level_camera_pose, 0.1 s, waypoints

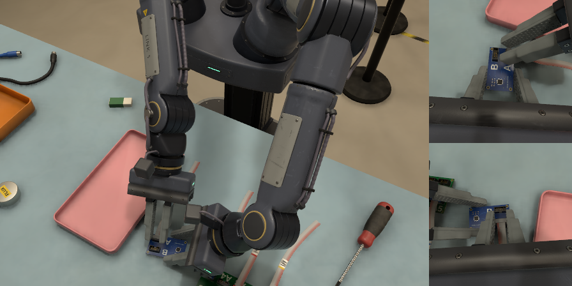R -108 687 319, -13 74 -66, -98 2 22, 17. L -75 703 300, -70 70 15, 21 0 98, 39. Camera 719, 0 79 61, 100 0 0
R473672330487574434402502522017 L481676325430570515521500598039

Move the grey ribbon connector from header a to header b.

R473671330488574434402503522000 L482678325431571515521500598000
